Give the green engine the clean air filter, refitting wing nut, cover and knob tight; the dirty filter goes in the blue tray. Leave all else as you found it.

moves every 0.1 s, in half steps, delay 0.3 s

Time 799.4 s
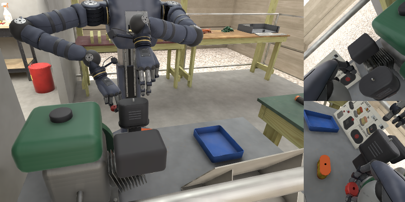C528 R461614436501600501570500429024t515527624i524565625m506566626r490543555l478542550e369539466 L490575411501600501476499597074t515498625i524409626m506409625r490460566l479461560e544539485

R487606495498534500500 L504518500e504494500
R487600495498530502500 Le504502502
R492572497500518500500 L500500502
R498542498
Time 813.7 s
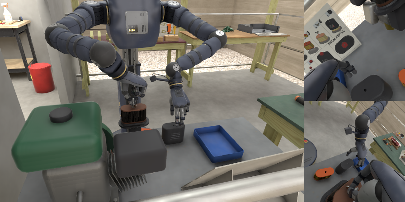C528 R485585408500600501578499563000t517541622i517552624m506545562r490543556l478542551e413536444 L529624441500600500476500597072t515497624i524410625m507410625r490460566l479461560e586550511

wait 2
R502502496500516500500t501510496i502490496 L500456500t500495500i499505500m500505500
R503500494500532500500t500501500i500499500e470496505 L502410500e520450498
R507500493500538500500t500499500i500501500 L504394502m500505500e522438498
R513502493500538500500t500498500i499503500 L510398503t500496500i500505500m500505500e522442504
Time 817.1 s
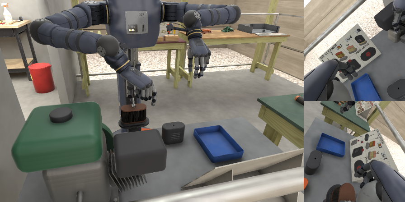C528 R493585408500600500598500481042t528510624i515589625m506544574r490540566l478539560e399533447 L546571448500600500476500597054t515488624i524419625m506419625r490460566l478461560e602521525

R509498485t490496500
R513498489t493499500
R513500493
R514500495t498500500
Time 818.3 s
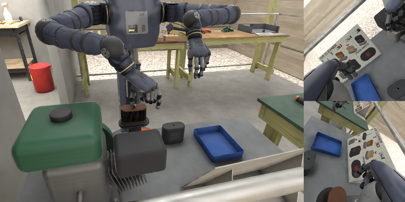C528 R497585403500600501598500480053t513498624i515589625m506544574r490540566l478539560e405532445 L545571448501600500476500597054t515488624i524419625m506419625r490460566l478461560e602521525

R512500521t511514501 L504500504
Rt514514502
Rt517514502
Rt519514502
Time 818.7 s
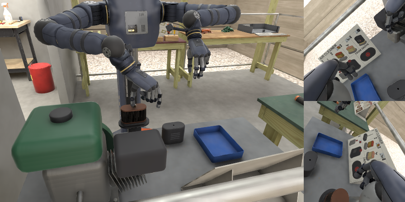C528 R497585405500600500598500481051t504500623i515589625m506544574r490540566l478539560e404532446 L545571448501600500476500597054t515488624i524419625m506419625r490460566l478461560e602521525

Rt520515502
Rt522516501
R514500517t523517501
Rt523518501 L507498507
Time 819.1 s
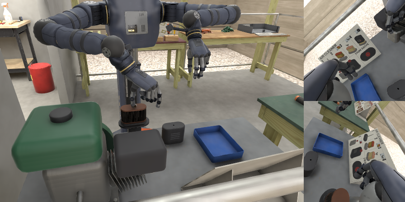C528 R497585405500600500598500482050t505501623i515589625m506544574r490540566l478539560e404532446 L545571448501600500476500597054t515488624i524419625m506419625r490460566l478461560e602521525

Rt522518501
Rt521518501 L507498507
Rt521518501
Rt521519500
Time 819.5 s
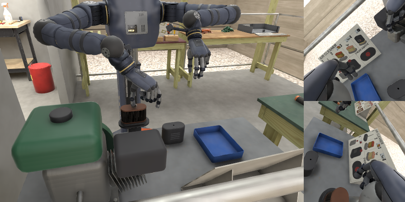C528 R497585405500600500598500482049t508502623i515589625m506544574r490540566l478539560e404532446 L546571448501600500476500597054t515488624i524419625m506419625r490460566l478461560e602521525

R518500518
R517500506t521519500
R513500493
R503500488t517519500
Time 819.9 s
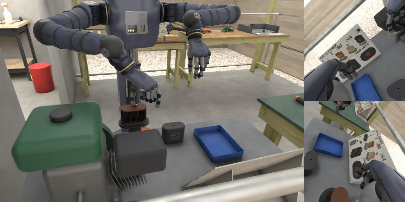C528 R497585405500600500598500482048t509504624i515589625m506544574r490540566l478539560e404532446 L546571448501600500476500597054t515488624i524419625m506419625r490460566l478461560e602521525

R493500487t512519500
R487490489
R485482489t505513499
R491486493t502506499
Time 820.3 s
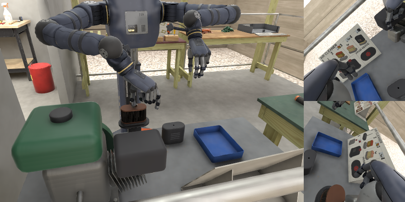C528 R495585401500600501598500482042t523509625i515589625m506544574r490540566l478539560e405533446 L546571449501600500476500597054t515488624i524419625m506419625r490460566l478461560e602521526

R496496498t492491500
R496500500t489485500
Rt490485500
Rt494491500
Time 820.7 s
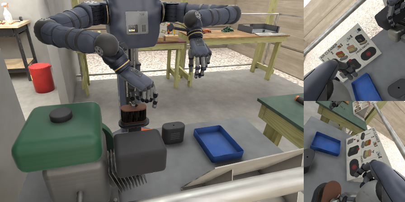C528 R494582400500600501598500481032t526519624i515589625m506544574r490540566l478539560e404532446 L546571449500600500476500597054t515488624i524419625m506419625r490460566l478461560e602521526

R502500502
R502498502500502500500t499506500i500495500
R498498504500516500500t500512500i500487500
R493500507500532500500t500511500i500487500e478482504
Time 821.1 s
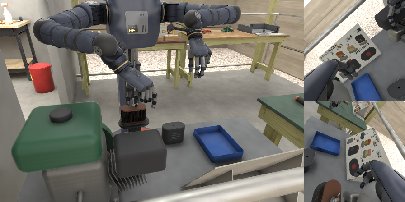C528 R493582400500600501598500481047t516505625i515589625m506544574r490540566l478539560e403532446 L546571449500600500476500597054t515488624i524419625m506419625r490460566l478461560e602521525

R493500507500538500500t500510500i500488500
R493498507500538500500t500508500i500495500
R493500509500538500500t500501500i500496500
R493500507500538500500t500502500
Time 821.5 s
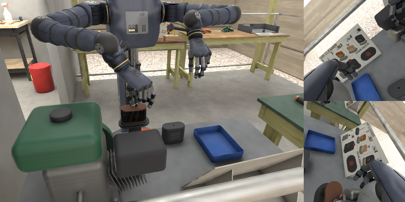C528 R492582401500600501592500462028t515517625i515575625m506544574r490540566l478539560e400529447 L546571449500600500476500597054t515488624i524419625m506419625r490460566l478461560e602521525

R495500509500538500500t501503499i500495499
R495500511500538500500t503513497i502486497m500500498r500500498l501501498
R495498513500538500500t504499500i500501500m500500501r500500501l501500500
R495498514500538500500r500500501
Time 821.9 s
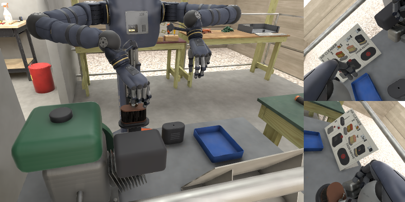C528 R490582402500600500578500437019t512523624i515571625m506544574r490540566l478539560e397527447 L546571448500600500476500597054t515488624i524419625m506419625r490460566l478461560e602521525

R499498514500538500500t507492503i499508502l500500501e506494497
R499500516500538500500t508490503
R500498520500538500500t510489503
R500498520502538500500t512492502
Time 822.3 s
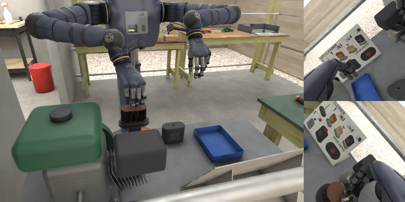C528 R488582402501600500556499417014t509529623i516571625m506544575r490540566l479539560e397527447 L546571448501600500476500597054t515488624i524419625m506419625r490460566l478461560e602521525

R497500510500540502500t505499500
R495502507500540502500t498503499
R492502505500538502500t496504499
R491500507500538500500e522496494
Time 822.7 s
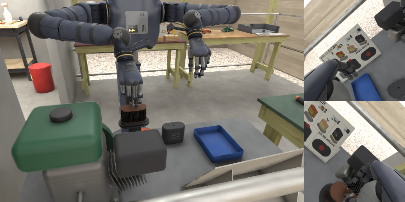C528 R488582406501600499530499405025t520518626i515572626m506544575r490540566l479539560e400527446 L546571449500600500476500597054t515488624i524419625m506419625r490460566l478461560e602521526

R493500509500538500500e522494494
R495502509500536502500t499501500
R496514504502526502500
R498522502502514500500
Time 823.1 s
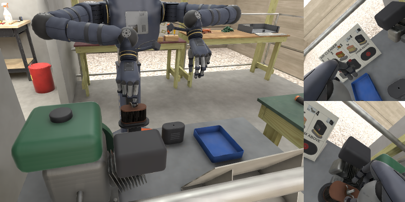C528 R486582407501600499501499400021t516522625i515572626m506544575r490540566l479539560e405527445 L546571449501600500476500597054t515488624i524419625m506419625r490460566l478461560e602521525

R498518500500506500500
hold
hold
R500498502
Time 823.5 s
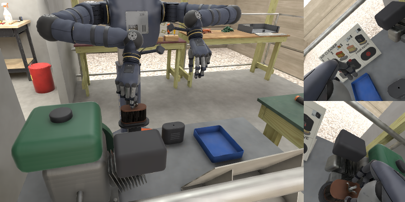C528 R485586408501600500488500401021t515522625i515572626m506544575r490540566l479539560e408529444 L546571449500600500476500597054t515488624i524419625m506419625r490460566l478461560e602521525

Rt500505500i500495500
R500502498500496500500t500506500i500494500
R500506498500490500500t500506500i500494500
R500504498500476500500t500505500i500494500
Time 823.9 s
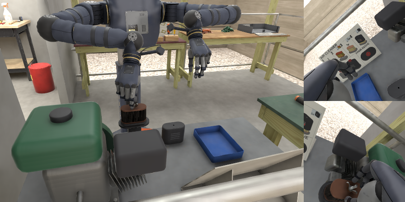C528 R485585408501600500488500401019t515523625i515571626m506544575r490540566l479539560e408529444 L546571449500600500476500597054t515488624i524419625m506419625r490460566l478461560e602521525

R500502500500460500500t500505500i500494500
R498500500500452500500t500505500i500493500
R498500500500446500500t500505500i501493500e455490512
R500500500500434500500t500505500
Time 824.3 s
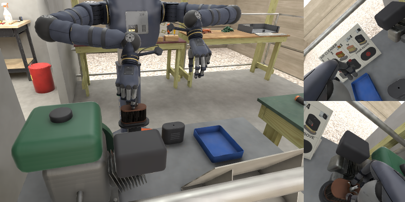C528 R486586408500600500506500400008t515530625i516563626m506544575r490540566l479539560e404529445 L546571449500600500476500597054t515488624i524419625m506419625r490460566l478461560e602521525

R500500502502424498500t500504499i501493498m500500499
R500500502502420498500t501514495i503484494m500500497r500500498l500500498
R500500502500420498500t501518492i504478490r500500497e473492511
R500500502500424498500t500516494i503480492m500500497l501500497e490482503
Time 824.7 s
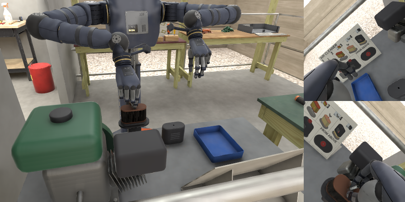C528 R485586408500600500546500411002t516534625i516560627m506544575r490540566l479539560e397528447 L546571449500600500476500597054t515488624i524419625m506419625r490460566l478461560e602521525

R500500502500430500500t502519492i502477489m500500497r500500497
R500500502500430500500t505526488i503470484m500500497r500500497l501501498
R498500500502428500500t505528487i506469484m500500497l500500498
R498506502502436500500i505475486m500500497r500500497l500500498
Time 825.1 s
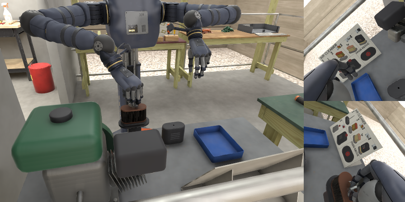C528 R486586407500600500590500457000t514537624i517558626m507544571r490540563l479539557e391526449 L546571449500600500476500597054t515488624i524419625m506419625r490460566l478461560e602521525

R498506502502464500500t503526487i506474485m500500497l500500498
Rt502528486i506472484m500500497r500501497l500501498
Rm500500497l500501498
Rt500525488i505474486r500501498l500501498
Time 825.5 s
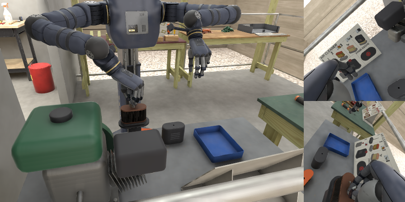C528 R486586407501600500600499498000t518540623i517553624m507544567r490540560l479540554e395530448 L546571449500600500476500597054t515488624i524419625m506419625r490460566l478461560e602521525

R498506502502506502500t500516494i503484493l500500499
R496504500502520502500t500503499i500497499m500500501r500500501l500500501
R496504498502528502500t500499500i500501500
R500504496500522502500t500498500i499502500
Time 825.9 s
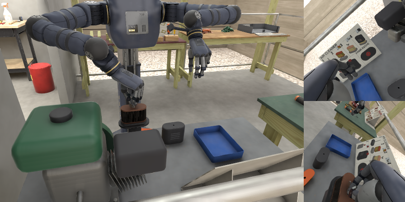C528 R486585407502600500600498496000t518539623i517553624m507544564r490541557l478541552e395530448 L546571449500600500476500597054t515488624i524419625m506419625r490460566l478461560e602521525

R505506493500512502500t501497500i500503500
R509506491500506502500t500494500i499507500m500500502r500499501l500499501
R511504491t498484500i499519500m500501503r500500503l501498503
R513504491t496473500i499525501m500500504r500500504
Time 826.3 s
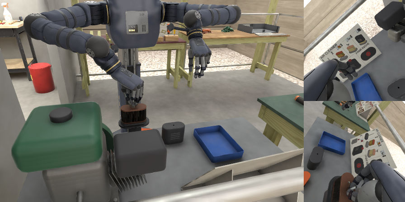C528 R486586407501600500598499482000t518536624i516555624m507544565r490541559l478541553e394529449 L546571449500600500476500597054t515488624i524419625m506419625r490460566l478461560e602521525

R515502489t495464498i499527501m500501504r500500504l501499503
R515500489t497476499m499499505r499500503
R515500491t499493500m499499504r500500502l500500502
R519500492t501504501m500499503r500500502
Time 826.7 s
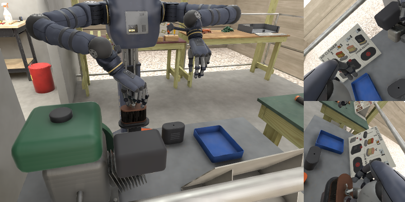C528 R488586405500600500598500481030t516515624i515576625m507544569r490541562l479539556e396529448 L546571449500600500476500597054t515488624i524419625m506419625r490460566l478461560e602521525

R521498492t501506501r500500502l500500502e525496492
R524498494e525494492
R526498496t500506501e522496494
R524500502t501507501
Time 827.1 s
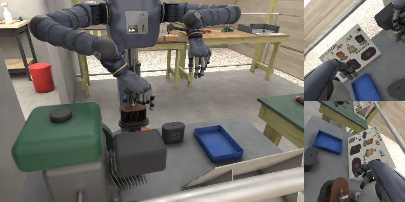C528 R492586402500600500598500481052t515499624i515589625m506543574r490540565l479539559e402529446 L546571449501600500476500597054t515488624i524419625m506419625r490460566l478461560e602521525

R523498506t502507501
R519498510
R515498513t503506501
R512498517t503507500
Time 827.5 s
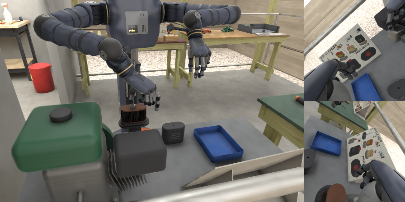C528 R497586402500600500598500481049t513502624i515589625m506544574r490540566l479539559e406529445 L546571449501600500476500597054t515488624i524419625m506419625r490460566l478461560e602521525

R508500519t505506500
R502500522t506504500
R496498522t506501500
R492498519t506499501
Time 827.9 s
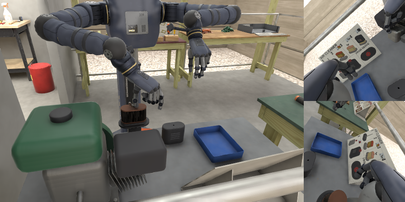C528 R499586404500600500598500481045t512507624i515589625m506544574r490540566l479539559e406528445 L546571448501600500476500597054t515488624i524419625m506419625r490460566l478461560e602521525

R487500515t505497500
R485502511t504496500
R482500506t503494500
R480500502t501493500
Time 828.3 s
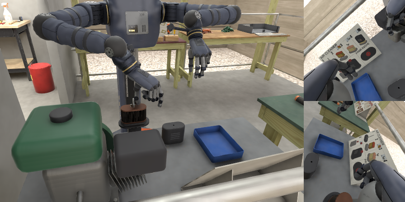C528 R498586409500600500598500481041t516510625i515589625m506544574r490540566l479539559e403528445 L546571449500600500476500597054t515488624i524419625m506419625r490460566l478461560e602521526

R480500498
R483500494t498493499
R485500489t497494499
R487500485t496494499
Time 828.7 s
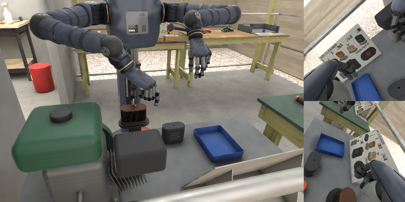C528 R495586409500600500598500481044t519507625i515589625m506544574r490540566l479539559e400528446 L546571449500600500476500597054t515488624i524419625m506419625r490460566l478461560e602521525

R492500483t495496500
R496500482t495497500
R500500482t495499500
R504500482t495500499e516496495
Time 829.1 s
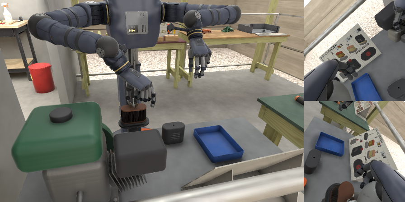C528 R492586406500600500598500480049t518502624i515589625m506544574r490540566l479539559e399529447 L546571449500600500476500597054t515488624i524419625m506419625r490460566l478461560e602521525

R509500487t495501499
R505498493t495502500
R502498498t496504500
Rt497505500
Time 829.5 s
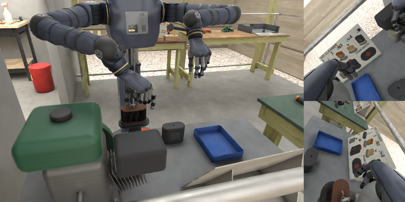C528 R493586403500600500598500480051t515500624i515589625m506544574r490540566l479539559e401528446 L546571449501600500476500597054t515488624i524419625m506419625r490460566l478461560e602521525

Rt498505500
Rt499504500
Rt499504500
Rt499504500
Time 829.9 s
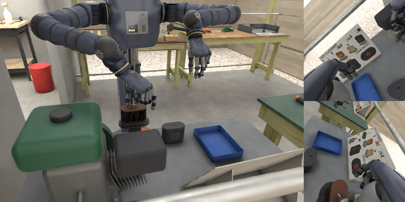C528 R493586403500600500598500480049t513502624i515589625m506544574r490540566l479539559e401528446 L546571449501600500476500597054t515488624i524419625m506419625r490460566l478461560e602521525

Rt499505501
Rt500504501
Rt500504501
Rt501504500
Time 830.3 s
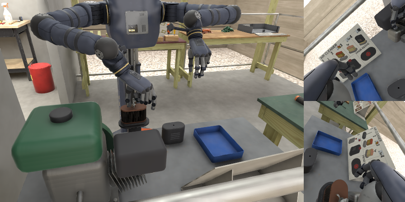C528 R493586403500600500598500480048t513503624i515589625m506544574r490540566l479539559e401528446 L546571449500600500476500597054t515488624i524419625m506419625r490460566l478461560e602521525

R508500497
R516500495t502504500
R520500494
R522500498t502504500
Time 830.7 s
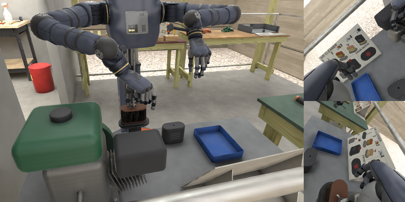C528 R493586402500600500598500480047t514504624i515589625m506544574r490540566l479539559e402528446 L546571449501600500476500597054t515488624i524419625m506419625r490460566l478461560e602521525

R520500502
R519500506t502504500
R515500513
R514498517t503504501
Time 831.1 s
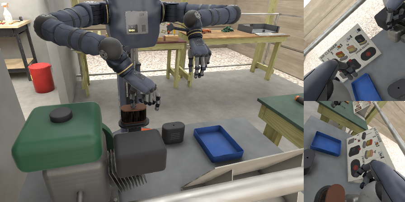C528 R497586402500600500598500481048t515504624i515589625m506544574r490540566l479539559e406529445 L546571449501600500476500597054t515488624i524419625m506419625r490460566l478461560e602521525

R510498519
R506500520t504503501
R498500520
R494500519t504500500
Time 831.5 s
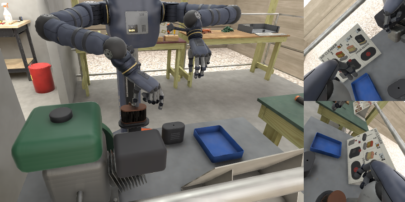C528 R500585404500600500598500481045t514506625i515589625m506544574r490540566l479539559e407528445 L546571449500600500476500597054t515488624i524419625m506419625r490460566l478461560e602521525

R490500517t503498500
R487500513t503496499
R485500509t502495499
R482500506t501494499
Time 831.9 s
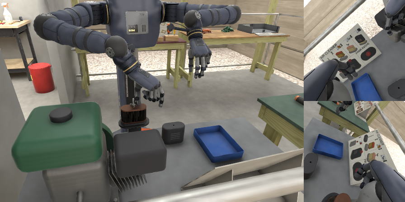C528 R499585408500600500598500481042t516510625i515589625m506544574r490540566l479539559e404528445 L546571449500600500476500597054t515488624i524419625m506419625r490460566l478461560e602521525

R480500500t501493500
R480500496e486492503
R483500492t500493500
R487500487
